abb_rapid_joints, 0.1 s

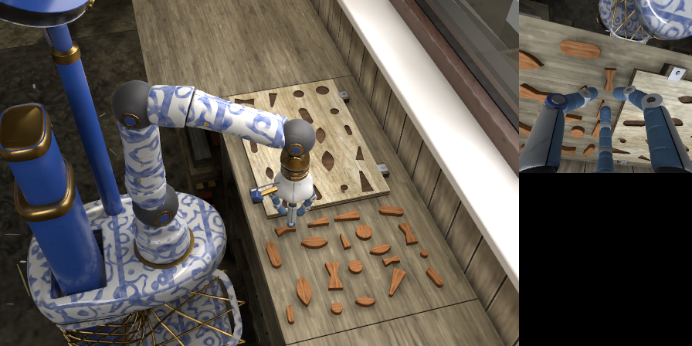R joints -15 -5 -38 109 -3 76 -93, 361 -143 872, -1 0 -100, 31 95 0, 28, tips 0 -22 147, 19 11 146, -19 11 146. Torso joints 273. Base. Camera 90 -921 1943, 16 64 -75, 97 -25 0
MoveAbsJ [-14.9,-5.0,-37.5,109.0,-3.4,75.5,-93.3], vmax, fine, tool0;
g_MoveTo 27.5;
Set_thumb [0.0,-21.8,146.7];
Set_index [18.8,10.9,146.3];
Set_middle [-18.9,10.8,146.4];
Set_torso [273.4];
Set_base [0.0,0.0,0.0];

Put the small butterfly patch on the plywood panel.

MoveAbsJ [-15.0,-4.2,-37.3,110.4,-2.5,73.1,-91.0], vmax, fine, tool0;
g_MoveTo 27.9;
Set_thumb [0.0,-22.3,146.9];
Set_index [19.3,11.1,146.4];
Set_middle [-18.7,11.5,146.4];
Set_base [-0.1,0.1,0.0];
